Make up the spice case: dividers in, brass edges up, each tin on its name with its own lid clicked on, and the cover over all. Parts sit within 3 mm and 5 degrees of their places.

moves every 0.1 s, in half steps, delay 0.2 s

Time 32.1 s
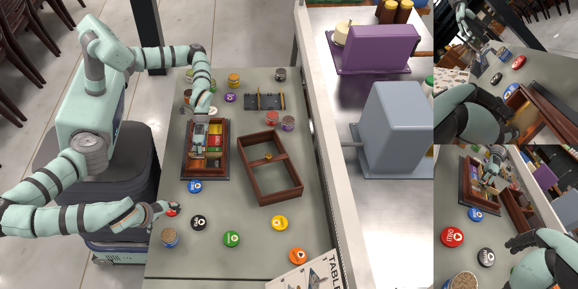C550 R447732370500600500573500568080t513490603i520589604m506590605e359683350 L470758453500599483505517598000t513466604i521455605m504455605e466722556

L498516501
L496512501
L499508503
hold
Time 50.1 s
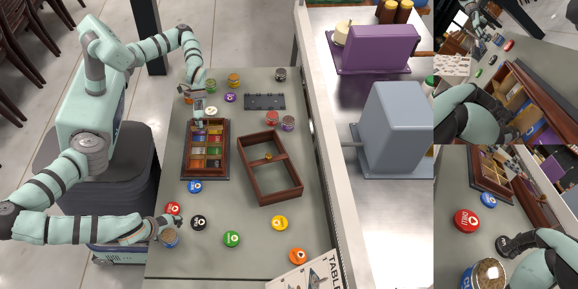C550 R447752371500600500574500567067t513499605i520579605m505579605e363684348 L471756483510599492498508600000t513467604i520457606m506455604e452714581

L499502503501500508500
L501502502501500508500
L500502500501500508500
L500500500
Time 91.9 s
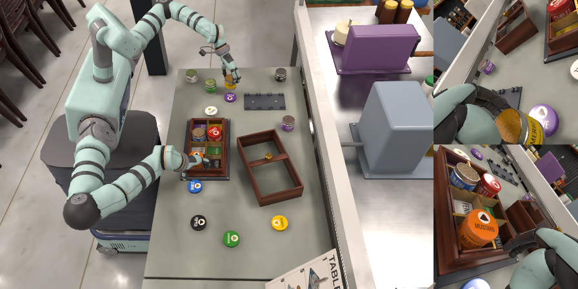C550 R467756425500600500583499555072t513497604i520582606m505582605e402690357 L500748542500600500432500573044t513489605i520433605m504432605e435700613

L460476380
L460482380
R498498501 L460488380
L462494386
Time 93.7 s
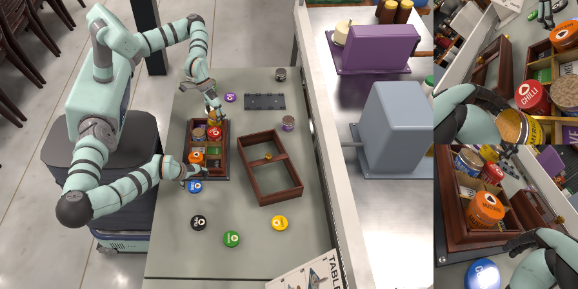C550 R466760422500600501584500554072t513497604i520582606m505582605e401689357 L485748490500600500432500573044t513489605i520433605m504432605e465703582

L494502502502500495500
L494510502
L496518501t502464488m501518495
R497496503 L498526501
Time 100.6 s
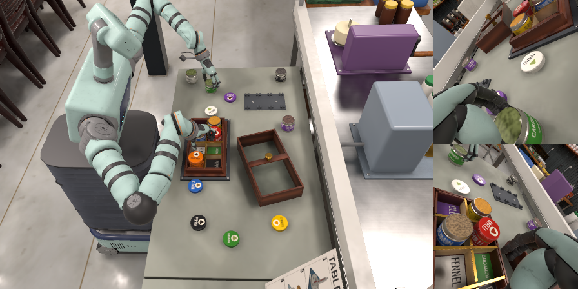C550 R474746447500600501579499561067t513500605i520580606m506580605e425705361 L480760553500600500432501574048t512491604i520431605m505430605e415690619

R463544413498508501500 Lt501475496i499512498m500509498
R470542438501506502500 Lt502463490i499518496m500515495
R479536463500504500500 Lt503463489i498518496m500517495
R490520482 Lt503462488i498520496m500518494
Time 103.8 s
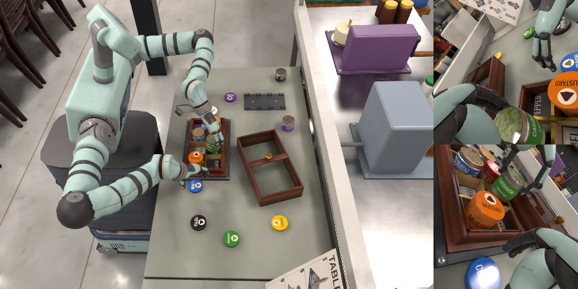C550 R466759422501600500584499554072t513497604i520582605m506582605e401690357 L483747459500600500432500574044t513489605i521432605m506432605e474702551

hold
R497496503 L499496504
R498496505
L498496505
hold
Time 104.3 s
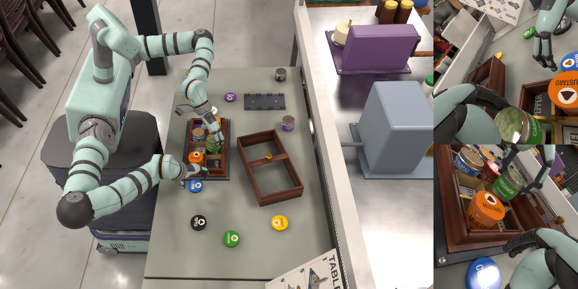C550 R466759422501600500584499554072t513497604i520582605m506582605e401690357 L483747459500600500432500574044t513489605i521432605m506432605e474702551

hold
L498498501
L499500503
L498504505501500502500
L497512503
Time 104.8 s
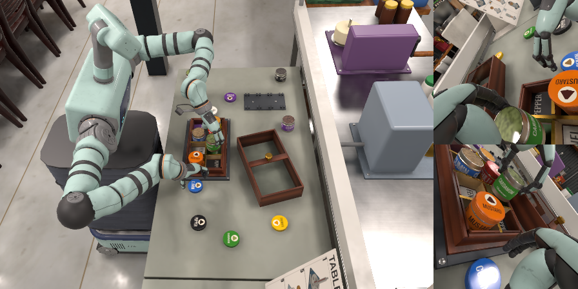C550 R466759423501600500584499554072t513497604i520582605m506582605e401690357 L484748460500600500432500574044t513489605i521432605m506432605e474702552

L499520503
L499526503
L498528501
L498522501
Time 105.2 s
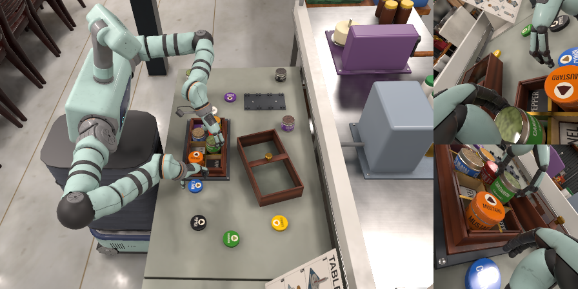C550 R466759423501600500584499554072t513497604i520582605m506582605e401690357 L484752460499600500432499574044t513489605i521432605m506432605e474705552

L497514503t502463488m499518495
L497506503
hold
hold
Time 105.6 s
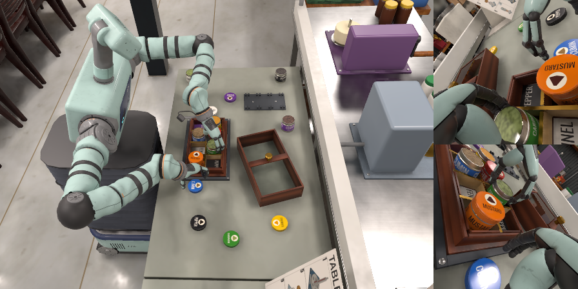C550 R466759423501600500584499554072t513497604i520582605m506582605e401690357 L483757460499600500432499574044t513489605i520432605m505432605e474708552

R499512504t500503500i500497500m500497500 Lt502471493i498515498m500514497
R500528506t500505500i500495500m500494500 L499496503t501490499i499505500m500505499
R499532504i500495500 Lt500501500i500499500m500499500
R499526503t500505500i500495500m500495500 Lt500501500m500499500
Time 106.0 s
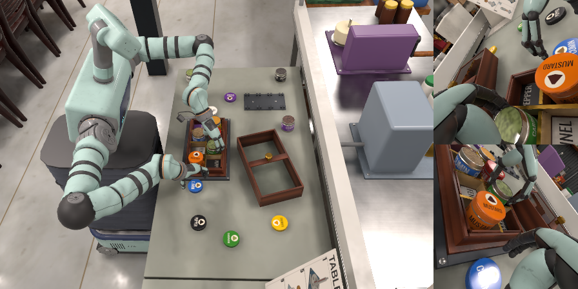C550 R466762423501600500584499554069t513498605i520580605m506580605e403694356 L483757460499600500432499574045t513489605i520432605m505432605e474708552

R498514501t500505500i500495500m500495500 Lt500501500i500498500m500498500
Rt500505500i500494500m500495500 L499492503t500501500i500498500m500498500
Rt500504500m500495500 L498476501t500505500i500494500m500495500
Rt500504500m500495500 L501460502t500510499i500490500m500490500
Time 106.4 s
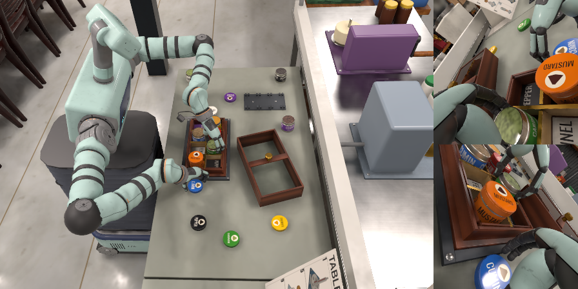C550 R466766423501600501584498554058t513504605i519577605m505573605e403696356 L483756460499600500432499574050t513492605i520430606m505430605e474708552

Rt500504500i501493500m500495500 L506452511500498500500t500509500
Rt500499500m500500501 L515450524500496500500t500505500i500496500m501495500
Rt500499500m500501500 L534458550500494500500
Ri500493501 L551470573500490500500
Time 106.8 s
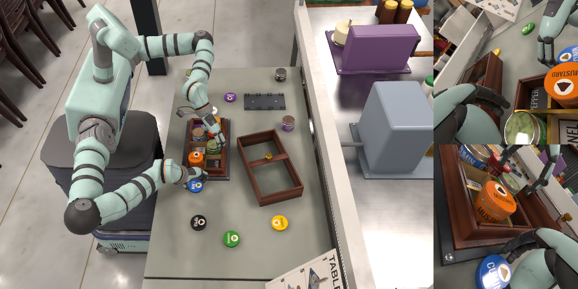C550 R466766423502600501584498554053t513507605i520576605m506569605e403696356 L485748462499600500431499573068t513501604i520420606m505421605e474702554

L563482590500488500500
L570492598502486499500
Ri500498500 L573498601501486497500
R496506499t500514499i500492500m500493499 L572502602500486500500
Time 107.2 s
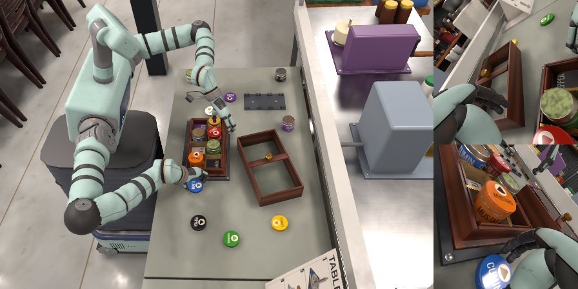C550 R466766423502600501584498554054t513506605i520575605m506571605e403696356 L497743478499600500426499567068t513501605i520420606m506421605e470700570

Rt501528495i499484499m499487497 L572506602500486500500
R496500499t503536492i499479499m499483496 L573508601502486499500
R498478501t502528494i499483499m500486497 L573510601502484499500
R504450505t502523495m500483497 L573510601499484498500
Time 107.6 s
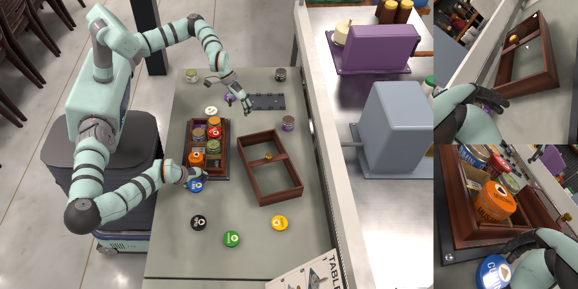C550 R466766423502600501584498554046t512511604i520570605m505569605e403696356 L513744501499600500419500559068t513501605i520420606m506421605e464703584

R512422521499498503500t501516495i499490498m500486497 L573508601499486498500
R516410541500496500500t501509497i500490498m500490498 L570508603502486499500
R523422560500494500500t498487505i501503501m500505503 L568510597502486499500
R518458545t498489506i501502502m500502504 L542506560499490498500
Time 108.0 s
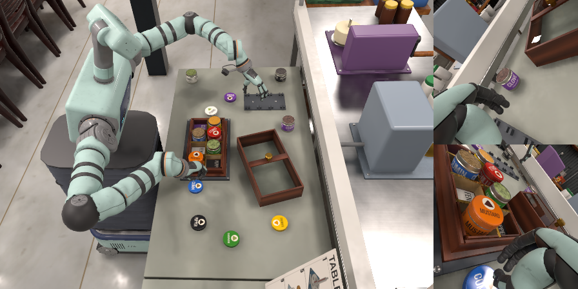C550 R468754427500600500584500555002t514538599i519555603m505551601e405694357 L530747524499600500413499550068t513501605i520420606m506421605e460705591

Rt498491506i501502503m500501504 L514502521
Ri501498501m500498501
Rt500504500i500496500m500496500
Rt500506500i500494500m500495500
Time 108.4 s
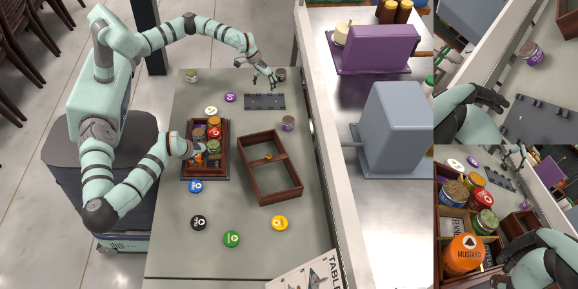C550 R471746434500600500582500557012t513528604i520555606m505552605e413699357 L538749535499600499411500545068t513501605i520420606m506421605e459707592

Rt500506500
Rt500505500i500495500m500495500
Rt500504500i500494500m500495500 L498496501
Ri500494500m500495500 L503482509500498500500
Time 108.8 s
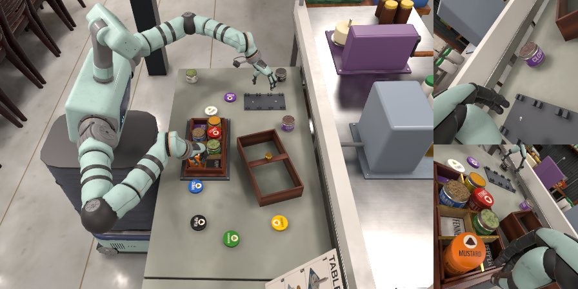C550 R471746434500600500582500557002t513534605i520549606m505547605e413699357 L537749534500600500411500545068t513501605i520420606m506421605e459707592

Rt500504499i500495499m500499499 L511466519500494500500
Rt502516493i498492496m500493496 L527466541500488500500
Rt502522490i497490495m499490494 L546476566500482500500
Rt502518491i498492496m499491495 L557490580499476498500
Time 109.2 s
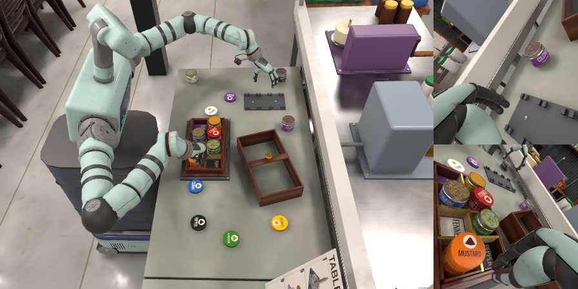C550 R471746434500600500582500557000t513536605i520544606m505544605e413699357 L539744538500600500409500542068t513501605i520420606m506421605e459705592

Rt501508497i499496499m500495498 L561504585501474497500
Rt501500500i500499500m501500501 L560516587502474499500
Rt500499500i499500500 L556526582502476499500
L543534563501482497500
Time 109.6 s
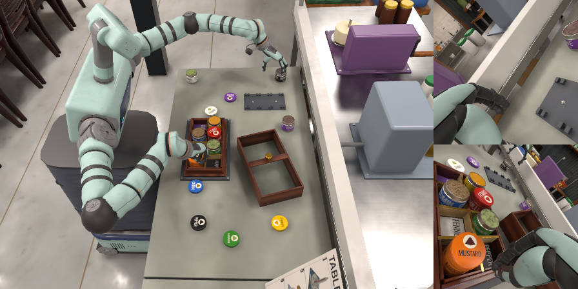C550 R471746434500600500582500557000t513541603i521544605m505542604e413699357 L553744555500600499403500525068t513501605i520420606m506421605e462706588

L526540539501488497500
L512528521
L503510508504496499500
hold
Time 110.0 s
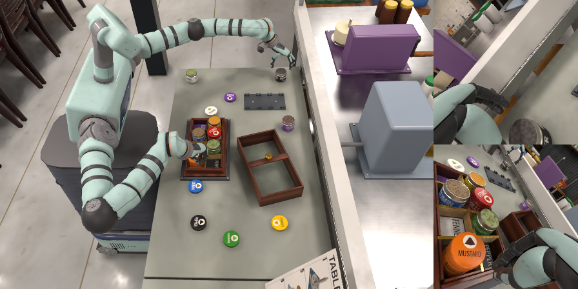C550 R471746434500600500582500557000t513538604i520545605m505542605e413699357 L561752567499600499401500514068t513501605i520420606m506421605e466710583

hold
L496498499499500498500
hold
R497494497t500501499i500499500m500501500 L496500499t500496500i500503500m500504500
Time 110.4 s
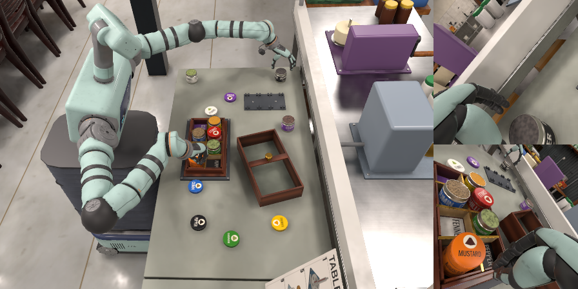C550 R471746434500600500582500557000t513538604i520545605m505542605e413699357 L562752568500600500401500512068t513501605i520420606m506421605e465710583

R497482484500498500500t499488502i502511502m500513502 L494514496t500495500i500504500m500505500
R496476465t499469502i503526502m500527502 L492526494m500505500
R496486440500496500500t499460500i500533500m500534500 L492526496t500495500i500504500m500505500
R495498419500492500500t500468499i499523499m500525499 L496522499t500495500m500505500
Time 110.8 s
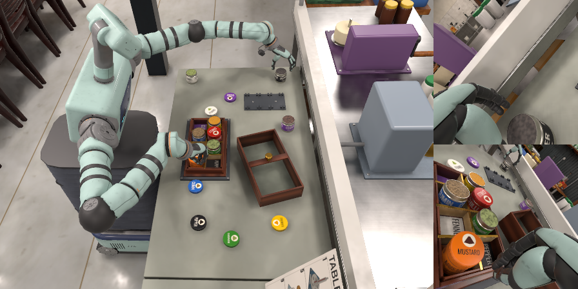C550 R471744431500600500582500557003t513533605i521550607m505549606e408694357 L561755567500600500401500512062t513498605i520423606m506424605e465712583

R495508406500490500500i498515498m500517498 Li500504500m500505500
R496516402500492500500t500494499 Lt500496500i500504500m500505500
R495522400500492500500i499504499 L497498499t500496500i500504500m500505500
R496528402498490501500 Lt499500500i500504500m500505500
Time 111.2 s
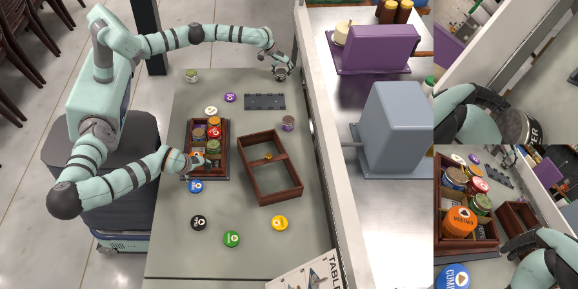C550 R471745413500600501579500562069t513498605i521579606m505580606e393678361 L561759567500600500401500513052t513493605i520427606m506430605e465714583

R496534408497490499500 Lt500501500i500504500m499500500
R494540422497492499500t500499500 Li500504500m500499500
R494544447 Li500505500
R496538470498498501500 Lt500498500i500501500m500501500
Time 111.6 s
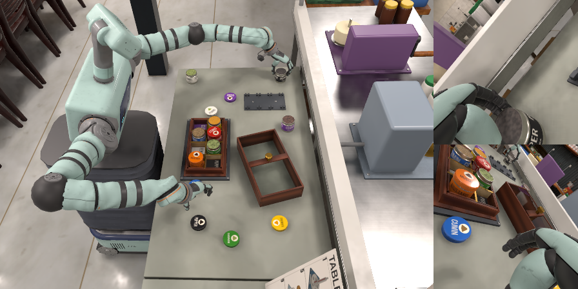C550 R470752392500600501575499566071t512498605i520581606m505582606e389678361 L561760567500600500401500512049t512493605i520432606m505432606e465714583

R496520489498498501500 Lt501483499i499507499m500509498
Lt502469494i499513497m500515496
R496496501 Lt503462490i498518496m499518495
hold
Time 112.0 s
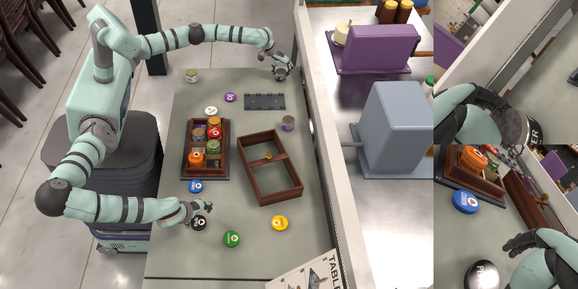C550 R470760386500600500574500568072t512497604i520582606m505582606e391680360 L561760567500600500401500513046t512492605i520434606m505433605e465714583

R498496501 Lt503463489i498520495m499519494
L494492496500502500500
L483474483500504500500t503464489
L470458462500506500500t502472493i498516497m500515496e489476518
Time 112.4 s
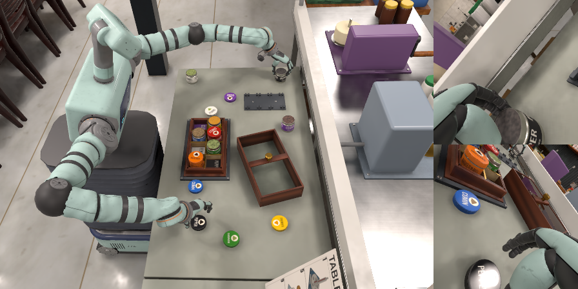C550 R470759386500600500574500568072t512497604i520582606m505582606e391680360 L561760567500600500401500513044t512490605i520434605m504433605e465714583

L454454434500512500500t502471493e485472524
L439458411498516501500t503467491i498518496m500517495e488476521
L431464399498516501500t504463489i498520495m500519494e492480513
L429468393498518501500e497480503
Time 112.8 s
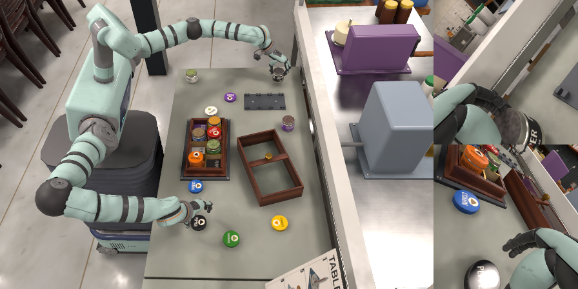C550 R470759386500600500574500568072t512497604i520582606m505582606e391680360 L554752555501600500402501519044t512491604i520435605m505433605e461708589

L426470392499518503500
L426472392501518502500
L428474392501518502500
L428476392499518503500
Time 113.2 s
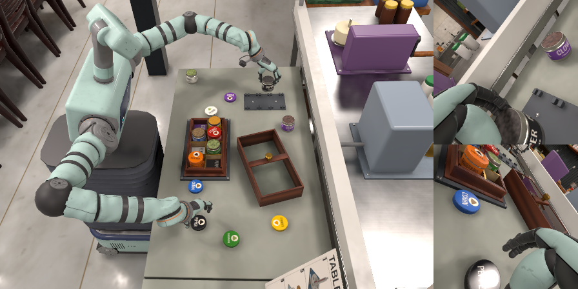C550 R470759386500600500574500568072t512497604i520582606m505582606e391680360 L539746532501600500405501532044t513490604i520435605m505434605e461703590

L428476392498520501500
L426478390498520501500
L426480392499518503500
L426482392501518502500
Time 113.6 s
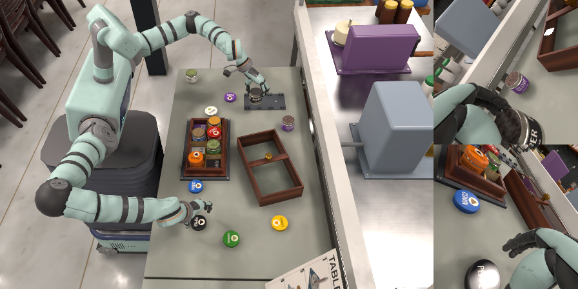C550 R470759386500600500574500568072t512497604i520582606m505582606e391680360 L523741508501600500411501545044t513490604i520435605m505434605e465700582

L426484392500518500500
L427484394498518501500
L427488394498518501500
L427492394498518501500
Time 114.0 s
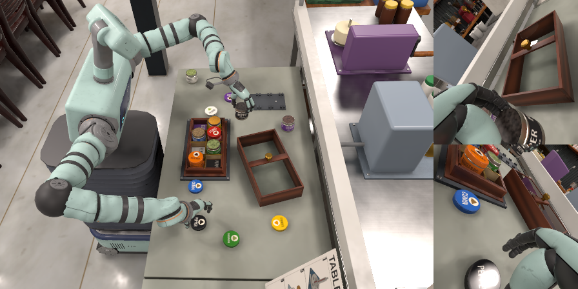C550 R470759386500600500574500568072t512497604i520582606m505582606e391680360 L508738484501600501417500556044t513490604i520435605m505434605e471697567

L429498393500518500500
L430504397500518500500
L436518408498516501500
L448532425498514501500
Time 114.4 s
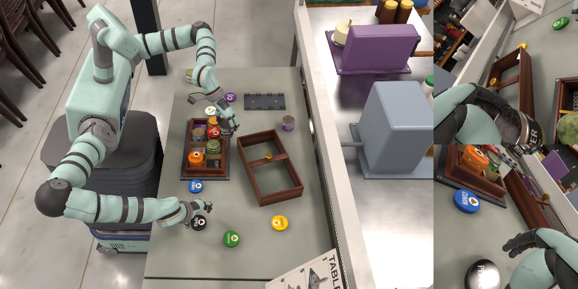C550 R470759386500600500574500568072t512497604i520582606m505582606e391680360 L492737460500600501426500567044t513490604i520435605m505434605e474696547

L466542450497510499500
L481540475
L492522494
L496504501
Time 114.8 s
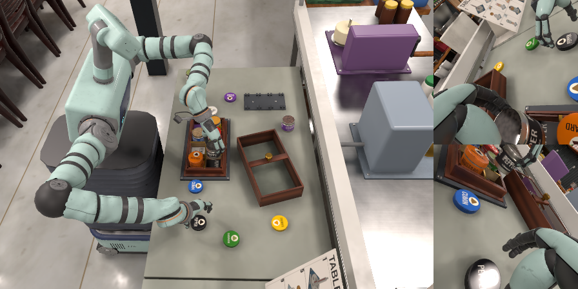C550 R470759386500600500574500568072t512497604i520582606m505582606e391680360 L483745445501600501432500573044t513490604i520435605m505434605e474701536

hold
hold
L500500500t502463489
L500506500502502499500
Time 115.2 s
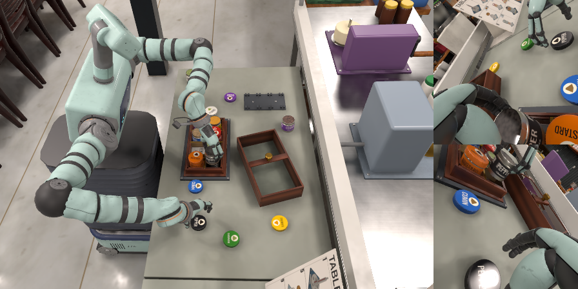C550 R470759386500600500574500568072t512497604i520582606m505582606e391680360 L482748444501600500432500573044t513490604i520435605m505434605e474702536

L498512501
L499518503
L499526503
L496530501
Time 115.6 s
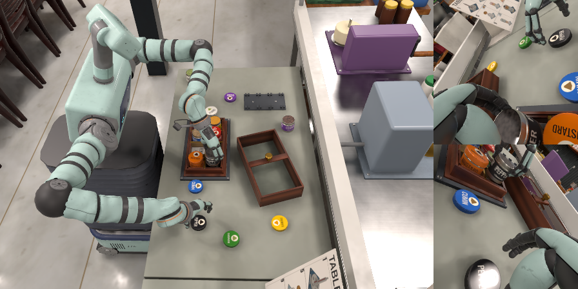C550 R470759386500600500574500568072t512497604i520582606m505582606e391680360 L483751444501600501433500574044t511490604i520435605m505434605e474704535

L496524501
L499514503
L499504503
hold
